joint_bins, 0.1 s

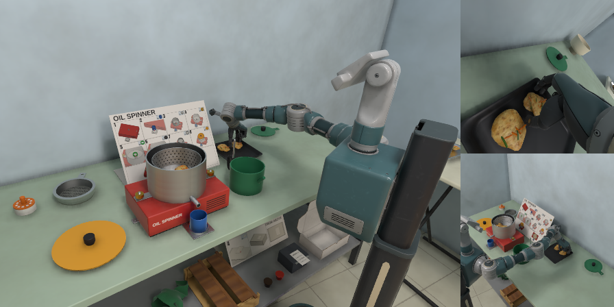R joints 89 28 -102 42 61 -86 100, 712 -363 807, 0 0 -100, 12 -99 0, 60, tips 15 9 124, 24 84 125, 6 85 125, -10 40 66, -22 39 59. Torso joints 564. Base. Camera -85 820 1488, 50 -73 -46, -80 -59 6

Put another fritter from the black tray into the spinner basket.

128 128 128 128 128 128 128 161 128 128 128 128 128 128 128 128 128 128 128 128 128 128 128 128 128 128 128
